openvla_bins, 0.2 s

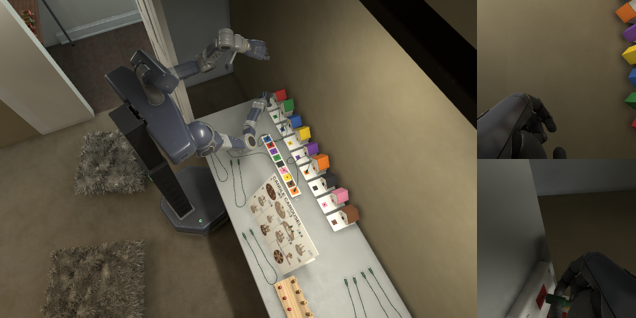R 199 -365 1928, 68 6 74, -40 -81 43, 1, tips 16 35 106, 18 56 108, 7 45 63, -10 43 56, -22 42 51. L 101 -485 1417, 25 -21 95, -94 -30 18, 12, tips 18 -28 106, 18 -65 107, 7 -44 75, -10 -41 66, -21 -39 59. Base. Camera 1607, -3 -45 -89

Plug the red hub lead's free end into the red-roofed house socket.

127 128 129 128 122 131 1 128 128 128 128 128 128 128 128 128 128 128 128 128 128 128 128 128 128 128 128 128 32 128 128 128 128 128 128 128 128 128 128 128 128 128 128 128 128 128 128
